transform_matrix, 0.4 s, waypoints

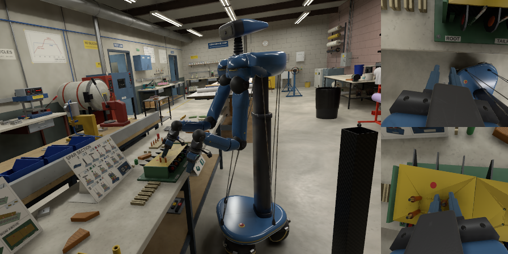R 595 145 881, 48 2 -88, -2 -100 -3, 22. L 424 351 859, 31 -14 -94, -43 -90 0, 26. Base. Camera 401 1585 1434, 0 -97 -25, -100 3 -9
right matrix: 0.876 -0.019 0.482 0.595 -0.033 -0.999 0.021 0.145 0.481 -0.034 -0.876 0.881; gripper: 0.022
left matrix: 0.850 -0.427 0.309 0.424 -0.402 -0.904 -0.144 0.351 0.341 -0.002 -0.940 0.859; gripper: 0.026
base: 0.000 0.000 0.000

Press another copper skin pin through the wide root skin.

right matrix: 0.878 -0.011 0.478 0.595 -0.024 -0.999 0.022 0.140 0.477 -0.031 -0.878 0.906; gripper: 0.025
left matrix: 0.849 -0.427 0.310 0.424 -0.403 -0.904 -0.143 0.351 0.341 -0.003 -0.940 0.859
base: 0.000 0.000 -0.001
